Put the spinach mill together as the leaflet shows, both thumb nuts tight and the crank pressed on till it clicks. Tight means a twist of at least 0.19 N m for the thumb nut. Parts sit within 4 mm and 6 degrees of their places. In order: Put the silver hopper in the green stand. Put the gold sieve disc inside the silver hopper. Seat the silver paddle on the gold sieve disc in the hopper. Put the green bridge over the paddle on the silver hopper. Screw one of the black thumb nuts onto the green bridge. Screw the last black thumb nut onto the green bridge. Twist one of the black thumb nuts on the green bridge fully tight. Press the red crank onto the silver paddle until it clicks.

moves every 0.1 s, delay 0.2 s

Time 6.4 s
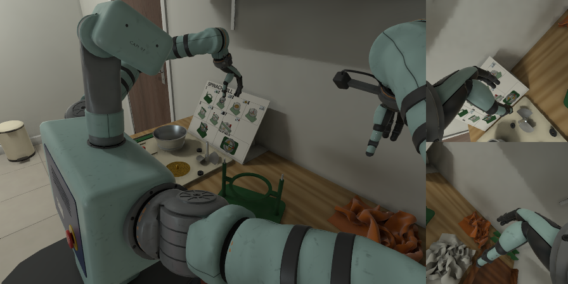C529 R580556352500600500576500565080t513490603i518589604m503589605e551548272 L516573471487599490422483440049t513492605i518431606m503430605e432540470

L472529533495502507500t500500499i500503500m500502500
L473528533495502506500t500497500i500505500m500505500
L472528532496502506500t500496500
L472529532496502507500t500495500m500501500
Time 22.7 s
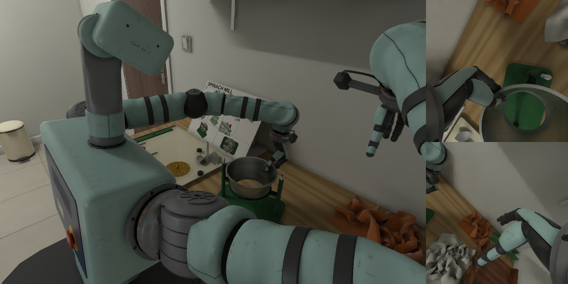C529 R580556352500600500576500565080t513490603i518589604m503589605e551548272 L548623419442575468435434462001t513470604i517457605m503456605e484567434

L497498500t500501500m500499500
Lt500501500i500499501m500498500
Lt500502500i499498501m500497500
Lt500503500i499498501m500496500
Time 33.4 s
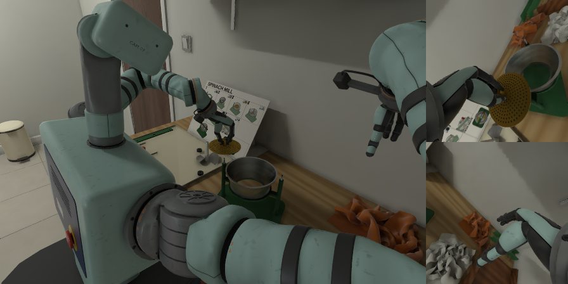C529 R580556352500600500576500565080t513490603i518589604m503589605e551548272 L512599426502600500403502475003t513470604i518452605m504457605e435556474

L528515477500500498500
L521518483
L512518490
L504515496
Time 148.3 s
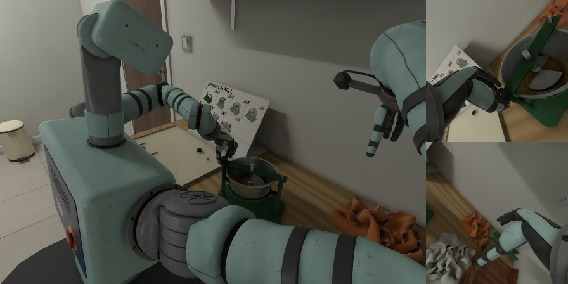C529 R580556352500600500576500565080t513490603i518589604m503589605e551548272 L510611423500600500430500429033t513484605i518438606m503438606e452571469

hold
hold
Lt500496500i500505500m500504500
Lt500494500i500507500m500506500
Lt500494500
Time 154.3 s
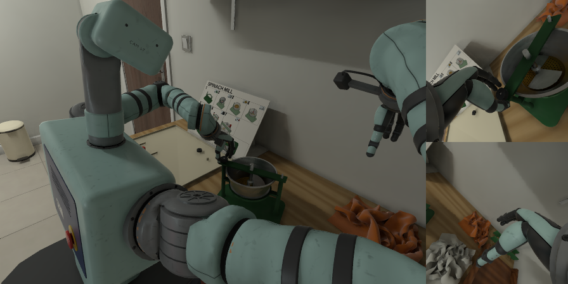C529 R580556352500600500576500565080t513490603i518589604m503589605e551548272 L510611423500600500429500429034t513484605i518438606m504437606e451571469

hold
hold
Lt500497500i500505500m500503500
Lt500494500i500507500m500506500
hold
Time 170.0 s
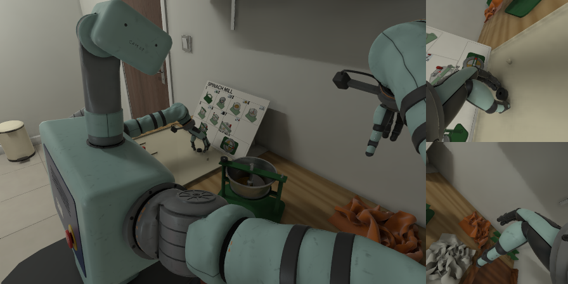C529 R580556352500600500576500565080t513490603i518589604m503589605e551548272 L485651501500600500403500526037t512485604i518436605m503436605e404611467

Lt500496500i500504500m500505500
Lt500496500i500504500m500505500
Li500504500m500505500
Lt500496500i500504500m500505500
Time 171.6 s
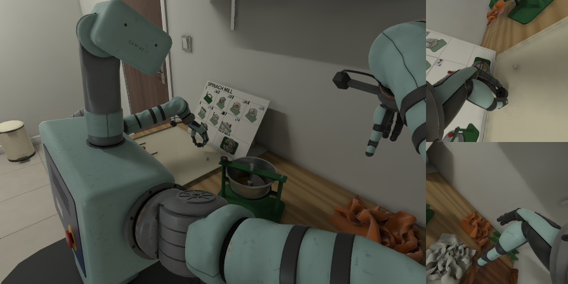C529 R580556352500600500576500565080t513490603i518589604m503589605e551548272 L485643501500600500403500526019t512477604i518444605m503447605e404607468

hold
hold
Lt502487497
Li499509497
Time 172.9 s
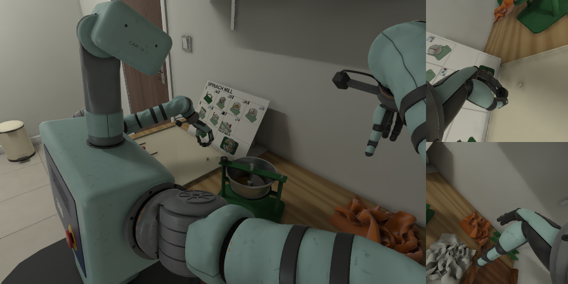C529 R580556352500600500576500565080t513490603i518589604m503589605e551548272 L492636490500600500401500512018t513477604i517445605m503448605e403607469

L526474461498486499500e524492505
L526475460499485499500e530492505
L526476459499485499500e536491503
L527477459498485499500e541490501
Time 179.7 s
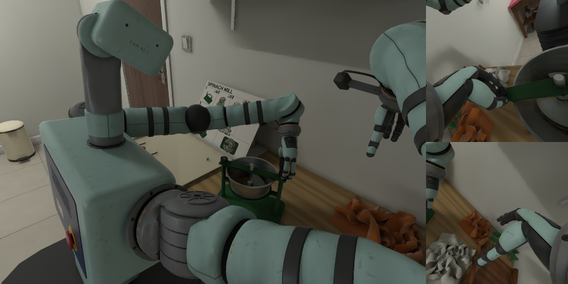C529 R580556351500600500576500565080t513490603i518589604m503589605e551548272 L554611400494600497498503600018t513476604i519444605m503447606e487577427

Lt499492498i499508498
Lt500497499i500504499m500501499
Lt501500500i501500500m499500500
Lt501501500i501499500m499499500
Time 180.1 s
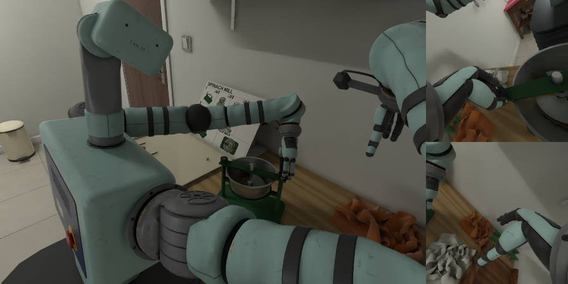C529 R580556351500600500576500565080t513490603i518589604m503589605e551548272 L554611400495600498500502600019t512476604i518444605m503447606e487577426

Lt500501500i501499500m500498500
Lt500502500i500498500m500498500
Lt500505500i500496500m500495500
L498498500t500505500i499494500m501491500
Lm501493500
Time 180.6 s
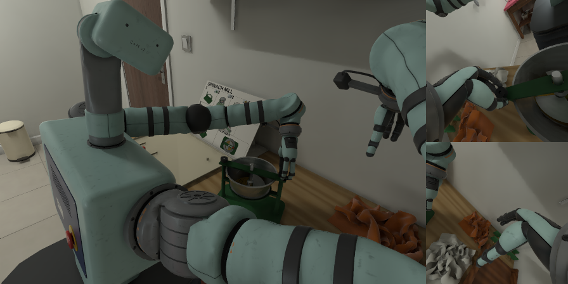C529 R580556352500600500576500565080t513490603i518589604m503589605e551548272 L554611401495600499499501600023t513478604i519441606m503444606e487577427

Li499499500m501497500
L497498500500499500500
L498498500500484500500t500501500
L498499501500465499500i500501500
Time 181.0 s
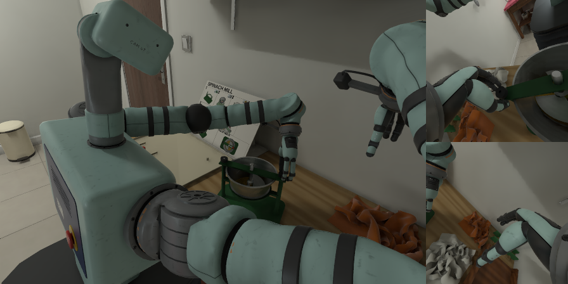C529 R580556351500600500576500565080t513490603i518589604m503589605e551548272 L554611401495600499499501600033t513483604i518436606m504437606e487577426

L496499501500456499500
L496498501500453499500
L498498500500453499500e480512525
L498498498500454499500
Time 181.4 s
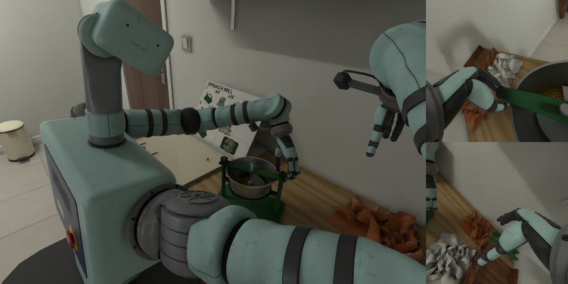C529 R580556352500600500576500565080t513490603i518589604m503589605e551548272 L554611401496600498449500586033t513483604i518438606m504438606e479585440

L498499499501454499500
L498498500501454499500e499491505
L498498500500453500500
L498498499500453500500
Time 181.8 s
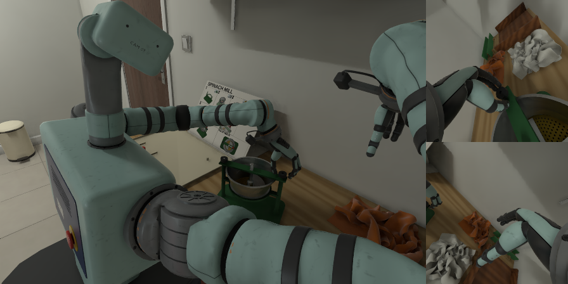C529 R580556351500600500576500565080t513490603i518589604m503589605e551548272 L553611401499600498405500531033t513483604i518438606m504438606e473586449

L498498499501453500500
L498498500501453500500
L499498499501453501500
L498498499501453502500
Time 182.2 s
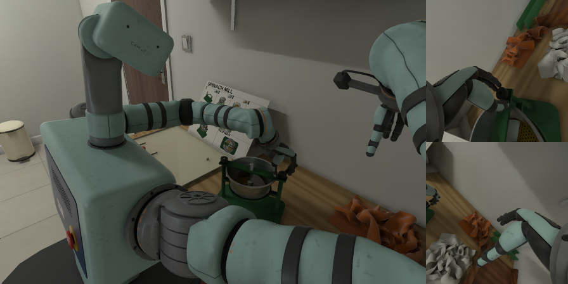C529 R580556352500600500576500565080t513490603i518589604m503589605e552548272 L553611401501600498408500460033t513483604i518438606m504438606e477579446

L498498500501456501500
L498498500501459501500e515470462
L498497499501471501500e510472468
L498496499501485501500
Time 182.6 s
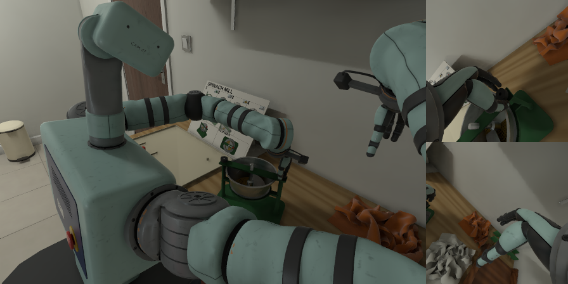C529 R580556351500600500576500565080t513490603i518589604m503589605e552548272 L553611401500600499455499411033t513483604i518438606m504438606e485568432

hold
L498498501500499500500
hold
hold
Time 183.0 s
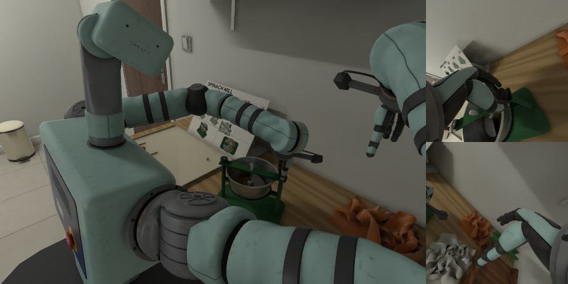C529 R580556351500600500576500565080t513490603i518589604m503589605e552548272 L553611400499600500474500403033t513483604i518438606m504438606e488560423

hold
L497499500t500499500i500503500m500502500
Lt500496500i500506500m500506500
hold
Lt500496501i500506500m500506500
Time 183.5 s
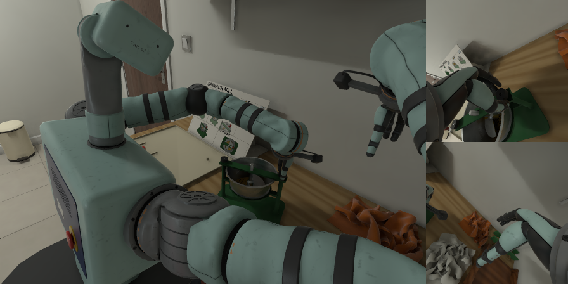C529 R580556351500600500576500565080t513490603i518589604m503589605e552548272 L553611400500600500474500403032t513483604i518438606m504438606e488560423

Lt500501500i500506499m500506499
Li500506500m500506500
Li500502500m500506500
L498498500499503499500i499500500m500505500
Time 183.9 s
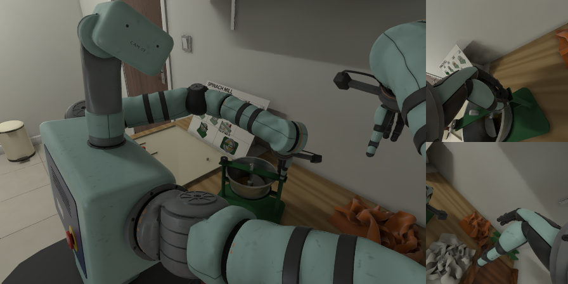C529 R580556351500600500576500565080t513490603i518589604m503589605e552548272 L553611401499600500474500403023t513481605i518445606m504445606e488560423

L498498500499520500500t500496500i499503499m500501499
L498499500500538500500t501492499i499506498m500502498
L499499500500545500500t501490498i500508498
L499499500500546500500t500491498i500509498m500503499
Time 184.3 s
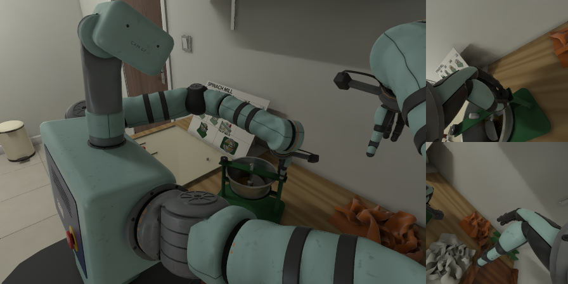C529 R580556351500600500576500565080t513490603i518589604m503589605e552548272 L553611401499600500462499408021t513482604i517446606m504449606e487562428

L499499499499546500500t500490498m500503499
L499499499499547500500t500489498i500510497
L498499499500547500500t500488497i500511496m500504498
L498499499500547499500
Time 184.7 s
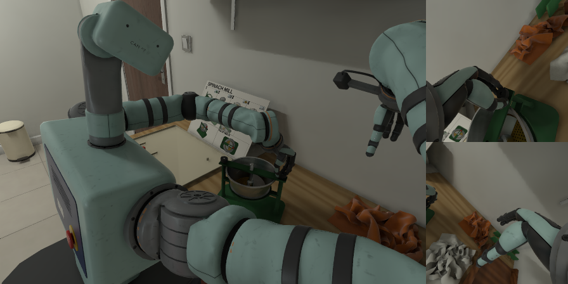C529 R580556352500600500576500565080t513490603i518589604m503589605e551548272 L553611401499600500411499454018t513479604i518446606m503450605e479573443

L498499499499547500500t501489497i499512496
L497499500499547500500
L497499500499546500500
L497498500499546500500
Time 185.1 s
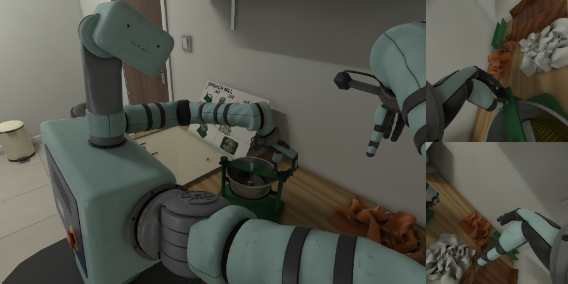C529 R580556352499600500576500565080t513490603i518589604m503589605e551548272 L554611401499600501403499525017t512478604i519446606m503450605e473582450

L497498500500547501500
L497499500500547501500
L497499500500547501500
L497498500500544500500
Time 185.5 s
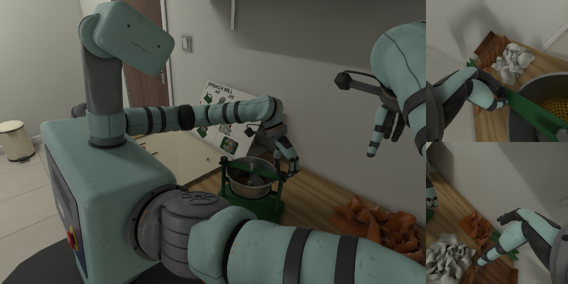C529 R580556351500600500576500565080t513490603i518589604m503589605e551548272 L554611400500600501443499582017t513477604i518445606m503449605e476585445

L496498500500527500500
L496498501500509500500
hold
hold
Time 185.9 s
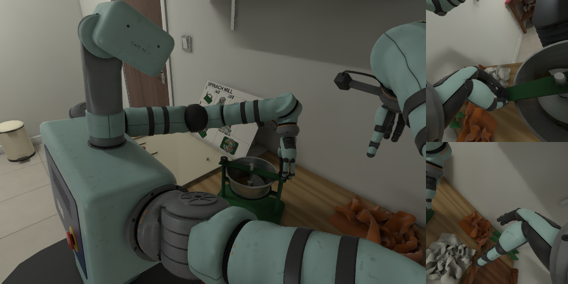C529 R580556351500600500576500565080t513490603i518589604m503589605e552548272 L554611400500600500498500600017t512477604i518446606m503449605e485579432

Lt502493498i499510497m501503499
Lt501498499i500503499m500501499
Lt500501500i500499500m500499500
Lt500501500i500499500
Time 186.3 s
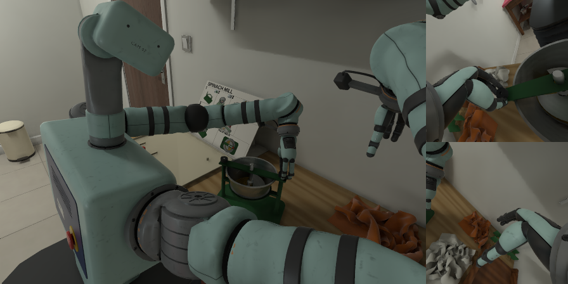C529 R580556351500600500576500565080t513490603i518589604m503589605e552548272 L554611400501600500500500600018t512478604i518446606m503449605e485579431

Lt500502500i500499500m500498500
Lt500503500i500498500m500498500
Lt500506500i500494499m500493499
Li500493499m501490499
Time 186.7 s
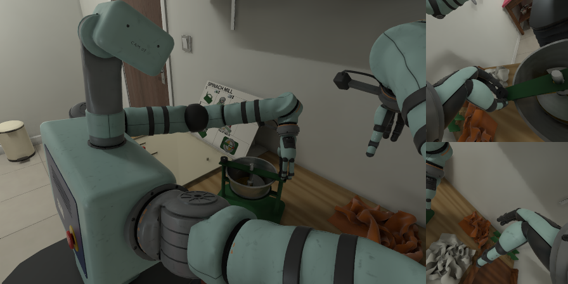C529 R580556352500600500576500565080t513490603i518589604m503589605e552548272 L554611400501600500500500600022t512479604i518443606m503446605e485579432

Lt501502500i500495499m501491499
Lt501500501i500499500m501496501
L498499499500497500500m500500501
L499499500500480501500
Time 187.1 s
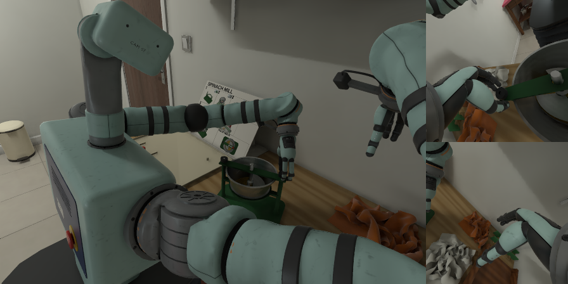C529 R580556352500600500576500565080t513490603i518589604m503589605e551548272 L553611400500600500499500600035t512484604i518436605m503437604e485578432

L499498501500463500500i500501500
L497498501500455499500
L497498501499453500500
L498498500499453500500e484502521
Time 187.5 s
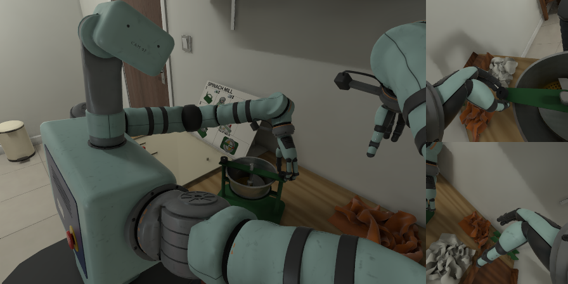C529 R580556351499600500576500565080t513490603i518589604m503589605e551548272 L554611401500600501462499592033t513483605i518437605m503438605e480582439

L498499499500454499500
L498499499500454499500
L499498499499454500500
L498498500499453500500e508485493
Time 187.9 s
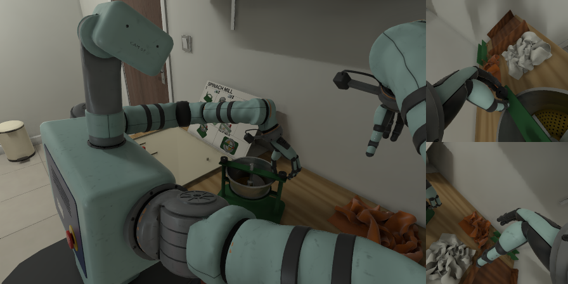C529 R580556351500600500576500565080t513490603i518589604m503589605e551548272 L553611401499600501410499544033t513483605i518438605m503438605e473583450

L498498500500453499500
L498498500500453500500
L498498500500453500500
L498498500501453500500
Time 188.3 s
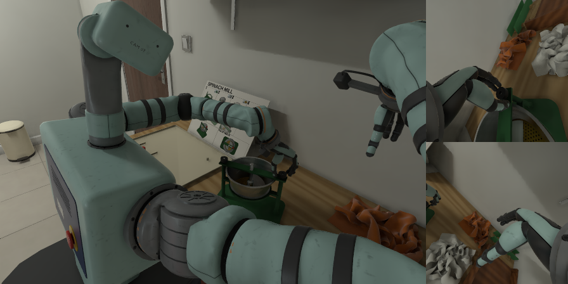C529 R580556352500600500576500565080t513490603i518589604m503589605e551548272 L553611401500600500403500474033t513483605i518438605m503438605e476575448

L498498500501454500500
L498498500500456500500
L498498500500461501500
L498497499500474501500
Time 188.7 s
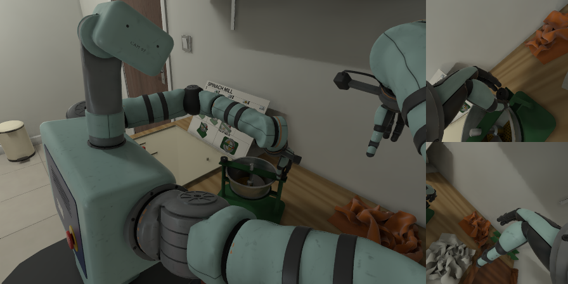C529 R580556351500600500576500565080t513490603i518589604m503589605e552548272 L553611401500600499443500418033t513483605i518438605m503438605e484565435

L498497499501487500500
hold
L498499501500499500500
hold
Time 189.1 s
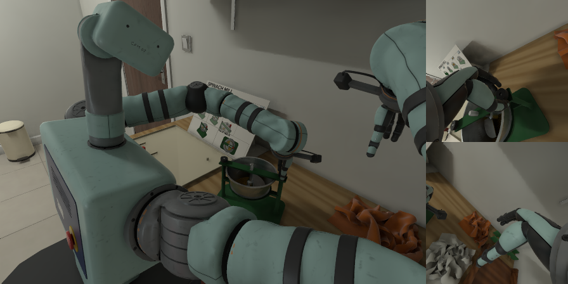C529 R580556351500600500576500565080t513490603i518589604m503589605e552548272 L553611401500600500474500403033t513483605i518438605m503438605e488558424

hold
L498498499
hold
hold
hold
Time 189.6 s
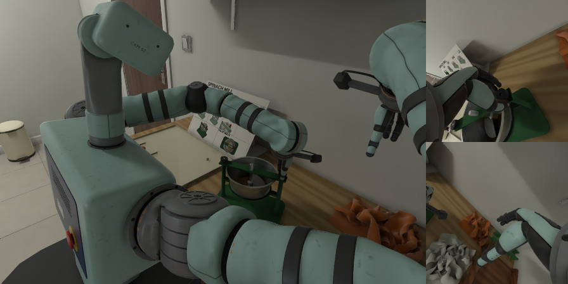C529 R580556352500600500576500565080t513490603i518589604m503589605e552548272 L553611401500600500474500403033t513483605i518438605m503438605e488558423

Lt500494500i500505500m500505500
hold
Li500505500m500506500
Lt500500499i500505500m500506500
Li500505500m500506500
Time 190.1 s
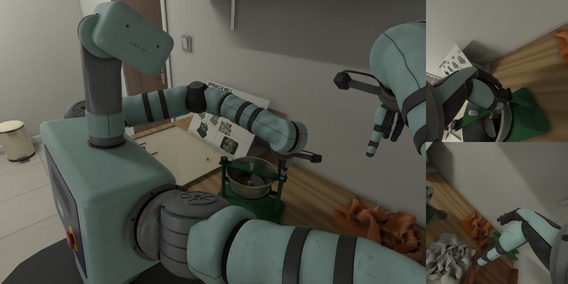C529 R580556351500600500576500565080t513490603i518589604m503589605e552548272 L553611401500600500474500403026t513480605i518442605m503442606e488558423

Li500505500m500506500
Lm500506500
Li500500499m500506500
Li500502499m500501499
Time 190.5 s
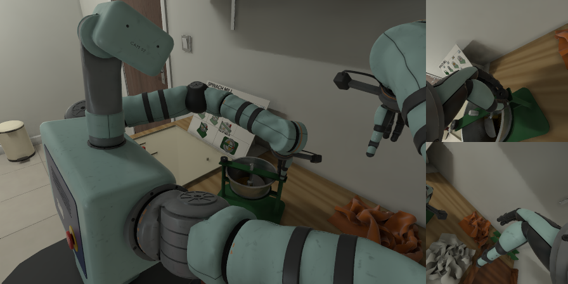C529 R580556352500600500576500565080t513490603i518589604m503589605e552548272 L553611401500600500474500403022t513481604i518446606m503448606e488558423

Lt500493499i499505498m500501498
L498498499500511500500t501489498i499508498m500502498
L498499500500530500500m500503498
L498499500499542500500m500504498
L498498500499546500500t500491498i500509498
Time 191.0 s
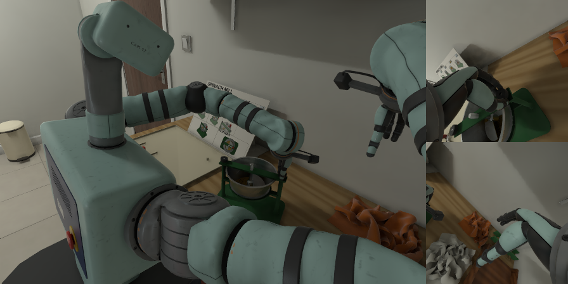C529 R580556351499600500576500565080t513490603i518589604m503589605e552548272 L553611401499600500461500408019t513480604i517446605m503449605e487559425

L499498500500547500500t500490498i500510498m501504499
L499499499500547500500t499489498i500511497m501505499
L498499499499547499500t499488497
L498499499499547500500
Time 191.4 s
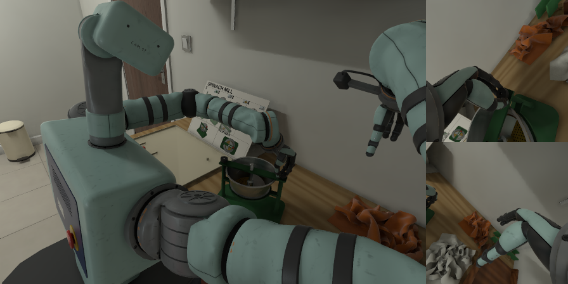C529 R580556352500600500576500565080t513490603i518589604m503589605e551548272 L553611401499600500411499455018t514479604i518447606m503450605e480569441

L498499500499547500500
L497499500499547500500
L497499499499547500500
L497499499499546500500
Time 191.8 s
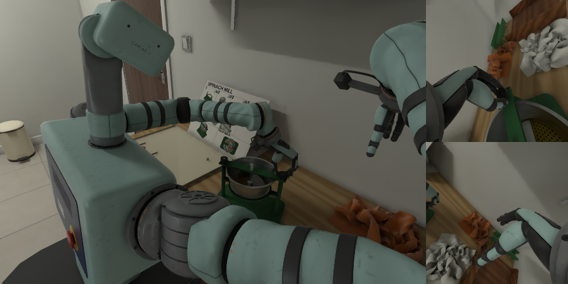C529 R580556352499600500576500565080t513490603i518589604m503589605e551548272 L554611401499600501403499525018t513478604i518446606m504450606e473579450

L497499500499547500500
L497499500500547500500
L497499500500547501500
L497499500500547501500
